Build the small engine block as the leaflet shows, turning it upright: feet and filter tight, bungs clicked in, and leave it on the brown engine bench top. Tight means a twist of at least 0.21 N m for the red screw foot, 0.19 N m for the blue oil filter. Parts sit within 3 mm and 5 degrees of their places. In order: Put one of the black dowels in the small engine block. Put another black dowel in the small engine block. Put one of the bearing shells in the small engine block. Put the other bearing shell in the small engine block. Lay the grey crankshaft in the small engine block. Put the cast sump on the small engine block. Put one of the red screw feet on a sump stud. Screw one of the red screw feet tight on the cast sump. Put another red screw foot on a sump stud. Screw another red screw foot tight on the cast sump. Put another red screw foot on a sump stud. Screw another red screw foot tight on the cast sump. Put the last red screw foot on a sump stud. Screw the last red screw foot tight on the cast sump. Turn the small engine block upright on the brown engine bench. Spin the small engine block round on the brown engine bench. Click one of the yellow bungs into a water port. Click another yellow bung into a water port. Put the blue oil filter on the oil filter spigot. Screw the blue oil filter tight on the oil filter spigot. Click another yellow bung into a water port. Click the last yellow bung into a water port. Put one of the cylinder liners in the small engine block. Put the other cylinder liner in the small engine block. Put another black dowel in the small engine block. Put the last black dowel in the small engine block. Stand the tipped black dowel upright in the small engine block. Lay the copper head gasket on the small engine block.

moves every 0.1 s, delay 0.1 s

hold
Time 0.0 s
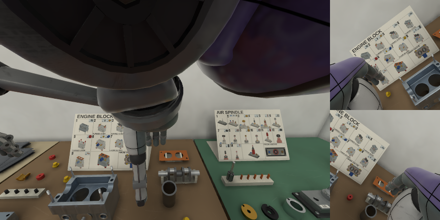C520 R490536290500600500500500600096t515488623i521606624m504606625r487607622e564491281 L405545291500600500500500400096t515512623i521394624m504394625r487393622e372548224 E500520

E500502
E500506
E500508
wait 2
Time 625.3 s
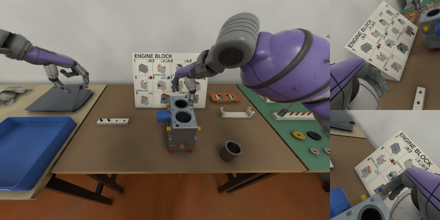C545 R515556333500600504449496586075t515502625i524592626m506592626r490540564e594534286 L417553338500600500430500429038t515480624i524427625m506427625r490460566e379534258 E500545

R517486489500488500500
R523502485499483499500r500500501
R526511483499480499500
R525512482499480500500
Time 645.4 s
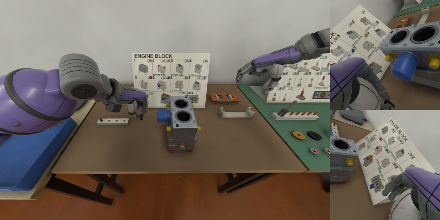C545 R577553338500600500429500571071t515504624i524589625m506589625r490540566e617532258 L477572320501600501441501419000t515463624i516444625m507455563r490457555e393549275 E500545

L544477480500496500500
L544477480500497500500
L543477480500497500500
L541481481500496500500
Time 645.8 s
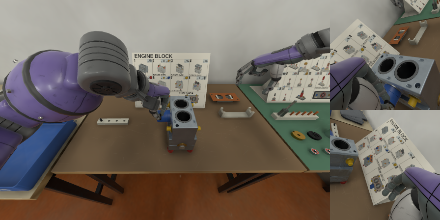C545 R577553338500600500429500571071t515504624i524589625m506589625r490540566e617532258 L496562312501600502446502416000t515463624i516444625m507455563r490457555e410545290 E500545

L537486483500497500500e541480521
L524498489500498500500e522481511
L508509496e502493502
L500509500
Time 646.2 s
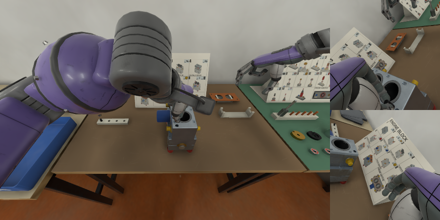C545 R577553338500600500429499571071t515504624i524589625m506589625r490540566e617532258 L509560306501600502450502414000t515463624i516444625m507455563r490457555e426538299 E500545

hold
hold
hold
L499502500500500499500
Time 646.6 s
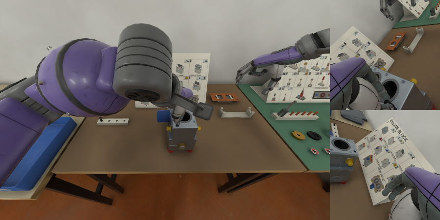C545 R577553338500600500429500571071t515504624i524589625m506589625r490540566e617532258 L509561306501600502449502414000t515463624i516444625m507455563r490457555e425538299 E500545

L498505499501500499500
L498507499
L499507500
L500506500
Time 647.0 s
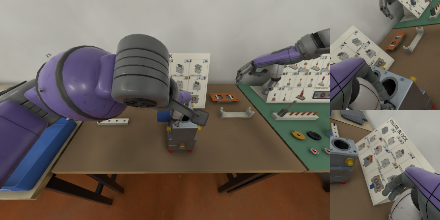C545 R577553338500600500429499571071t515504624i524589625m506589625r490540566e617532258 L508563306502600503449503414000t515463624i516444625m507455563r490457555e424540298 E500545

L500505500
hold
L500502500
hold
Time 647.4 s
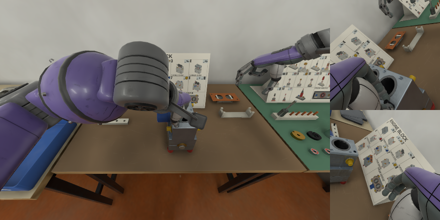C545 R577553338500600500429499571071t515504624i524589625m506589625r490540566e617532258 L508564306502600503449503414000t515463624i516444625m507455563r490457555e424541298 E500545

L500502500500500500500
hold
L500504500
L500506500
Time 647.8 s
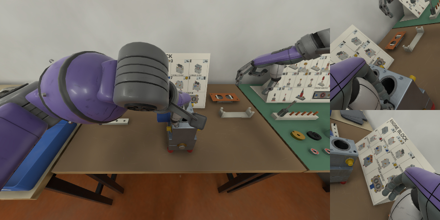C545 R577553338500600500429499571071t515504624i524589625m506589625r490540566e617532258 L508564306502600503450504414000t515463623i516444625m507455563r490457555e424541298 E500545

L500507499
L500508499
Lt503489497i502513495
Lt501495499i501506498
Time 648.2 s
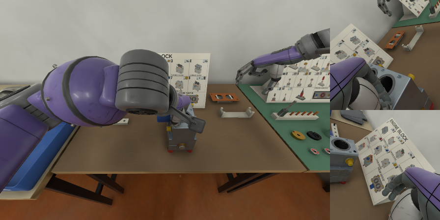C545 R577553338500600500429500571071t515504624i524589625m506589625r490540566e617532258 L508566306502600503449504414000t515458622i517448624m507455563r490457555e424542297 E500545

L499502500r500500501
Lt500495498i501507497m500500501
Li501508497
Lt500499499i500503498m500500502r500501502
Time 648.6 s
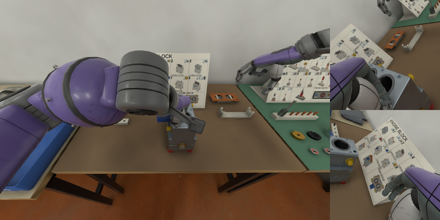C545 R577553338500600500429499571071t515504624i524589625m506589625r490540566e617532258 L508566306502600503449504414000t516458622i517447624m507455563r490457556e424542297 E500545

L499501501t500508501i499494500m500502504r500501505
L499500500t499514502i498487501m500501505r500503507
L499499500t499515502i498485502m499501508r500502507
Li498488502r500501505
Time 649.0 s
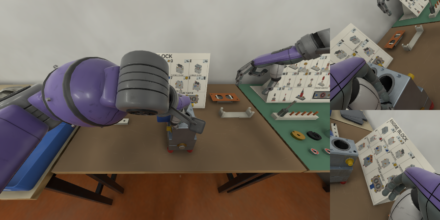C545 R577553338500600500429500571071t515504624i524589625m506589625r490540566e617532258 L508566306502600503449503414007t515469624i515437625m507457569r490460563e424542297 E500545

L500498500i500496501m500500505r500500503
L500495500t500501500
L500491500i500502500
L500479500
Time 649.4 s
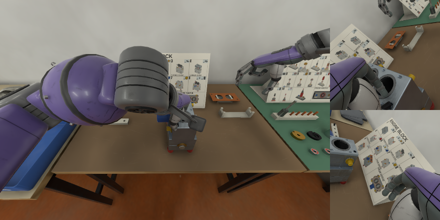C545 R577553338500600500429499571071t515504624i524589625m506589625r490540566e617532258 L508565306502600503450504414014t515473624i515432626m507457574r490460566e424542297 E500545

L497470502500501500500
L482481508500506500500
L464498515500512500500
L454513519500515500500
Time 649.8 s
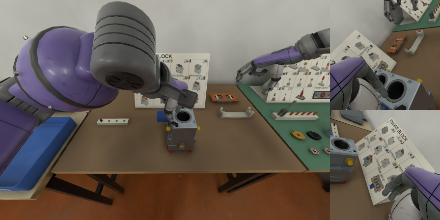C545 R577553338499600500429499571071t515504624i524589625m506589625r490540566e616532258 L503556308502600503444504417013t515473624i515434626m507457574r490460566e421537297 E500545

L453519520500515500500
L453521520499515501500e451510461
L454521519500515501500e459505462
L453521520500515501500
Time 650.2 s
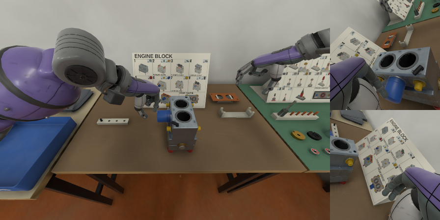C545 R577553338500600500429499571071t515504624i524589625m506589625r490540566e617532258 L483564316502600502427503431013t515473624i515434626m507457574r490460566e399543282 E500545

L452522520500515500500
L453522520500516500500
L452522520500516501500
L453521520500515501500
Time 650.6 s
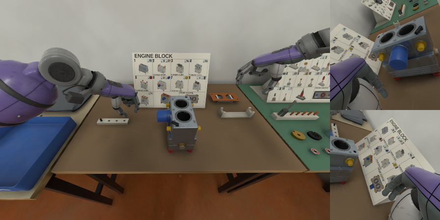C545 R577552338500600500429499571071t515504624i524589625m506589625r490540566e617532258 L460574326502600501412502452013t515473624i515434626m507457574r490460566e386544267 E500545

L454521520500515501500
L453522520500516501500
L454521519500516501500
L454521519500515501500
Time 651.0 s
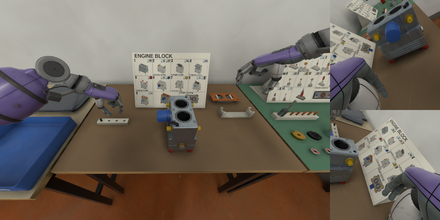C545 R577552338500600500429499571071t515504624i524589625m506589625r490540566e617532258 L440583335502600500404502473013t515473624i515434626m507457574r490460566e385547265 E500545

L455521520500515502500e510501514
L455521520500515502500
L458519518500514502500
L469514513500510501500
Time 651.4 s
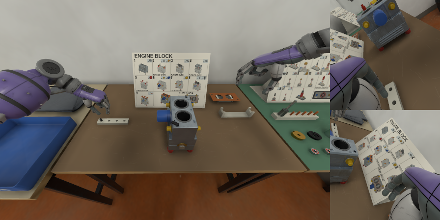C545 R577552338500600500429500571071t515504624i524589625m506589625r490540566e617532258 L421592343501600500400501494013t515473624i515434626m507457574r490460566e391548273 E500545

L481508508501507501500
L491504504
hold
hold
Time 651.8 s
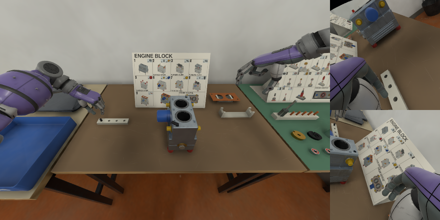C545 R577552338500600500429500571071t515504624i524589625m506589625r490540566e617532258 L416594345501600500400501501013t515473624i515434626m507457574r490460566e394547276 E500545

hold
hold
L499503500
L497507500499500501500
L496513500
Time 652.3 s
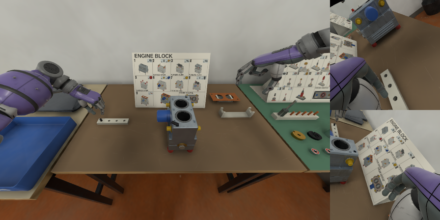C545 R577552338500600500429499571071t515504624i524589625m506589625r490540566e617532258 L416595345500600500400500500013t515473624i515434626m507457574r490460566e394548276 E500545

L496518500
L497520500
L499519500
L500514500
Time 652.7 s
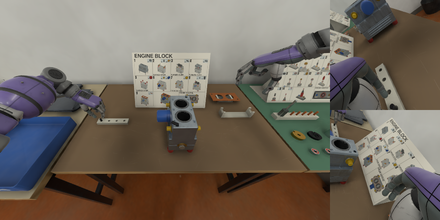C545 R577552338500600500429500571071t515504624i524589625m506589625r490540566e617532258 L414601345500600499400500501013t515473624i515434626m507457574r490460566e396550277 E500545

L500508500
L500504500
hold
hold
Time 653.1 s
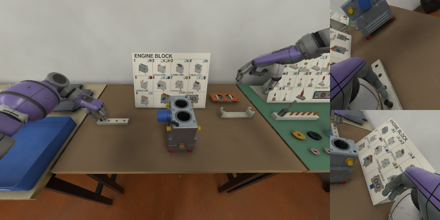C545 R577552338500600500429499571071t515504624i524589625m506589625r490540566e617532258 L414606345500600499400500501013t515473624i515434626m507457574r490460566e396552277 E500545

hold
Lt500496501i501506500
hold
Lt500496500i501507500
Lt500494500i500506500
